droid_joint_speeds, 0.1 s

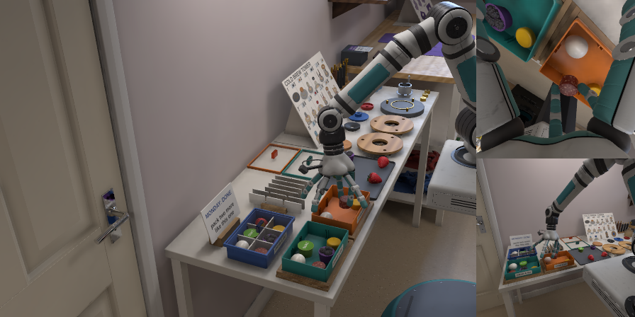R joints -34 17 115 19 53 131, 395 303 106, -21 17 -96, -33 -94 -9, 114, tips 0 -119 127, 112 -37 129, 30 41 147, -15 20 156, -112 -36 129. Torso joints 584. Base. Camera -2 1631 988, 43 -77 -47, -89 -46 -6

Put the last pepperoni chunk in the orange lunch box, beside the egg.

[-0.17, 0.10, -0.09, 0.03, -0.06, 0.14, 0.30, 0.000, 0.000, 0.000, 0.000, 0.000, 0.000, 0.000, 0.000, 0.000, 0.000, 0.000, 0.000, 0.000, 0.000, 0.000, 0.000, 0.000, 0.000, 0.00]
